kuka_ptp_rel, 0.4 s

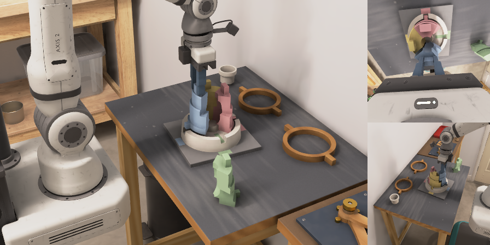R joints -1 -2 128 0 54 7, 405 5 166, 0 0 -100, -10 -99 0, 23. Torso joints 442. Camera -164 -1023 832, 38 74 -55, 89 -46 -1

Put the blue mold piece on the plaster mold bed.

PTP_REL {A1 -0.10, A2 0.94, A3 0.71, A4 -0.01, A5 -1.65, A6 0.11}
GRIP(0.0)
